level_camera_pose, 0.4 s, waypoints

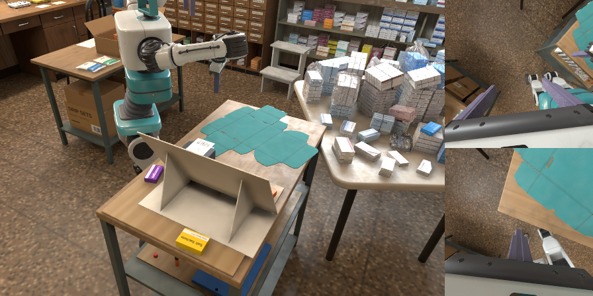R -8 721 1509, -4 99 13, -28 11 -95, 0. L -162 423 1834, 0 100 0, 33 0 -95, 128. Base. Camera 811, 2 58 82, 100 -3 0
R498680627496599513472511405000 L460606709500600500533500405128 B500500500

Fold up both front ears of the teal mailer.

L459606709500600500533500405128 B500500358
